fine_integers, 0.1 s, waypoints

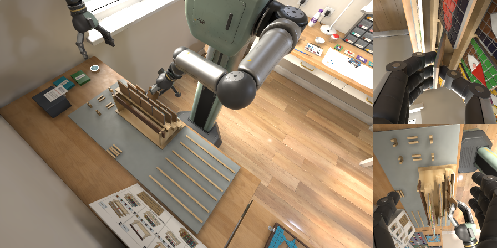R 425 -386 1173, 0 24 -97, -100 2 1, 110, tips 0 -65 145, 23 62 147, 0 62 147, -23 62 147. L 344 -132 1015, 21 -46 -86, 97 -3 25, 1, tips 0 13 144, 23 -5 146, 0 -5 146, -23 -6 146. Base. Camera 776 296 1742, -45 -23 -86, -60 79 11
42521,-38592,117310,-20686,21227,2620,10951,0,-6473,14500,2303,6233,14721,0,6248,14685,-2303,6222,14723,34397,-13228,101512,19467,17684,-2140,99,0,1347,14366,2303,-470,14563,0,-522,14581,-2303,-590,14551,0,0,0

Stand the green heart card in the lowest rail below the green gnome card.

42569,-38587,117313,-20684,21157,2614,10938,0,-6441,14488,2303,6197,14709,0,6281,14679,-2303,6206,14711,34199,-12713,100376,19633,17499,-3165,0,0,-1021,13071,2303,830,13959,0,876,13912,-2303,689,13963,20,-12,-3
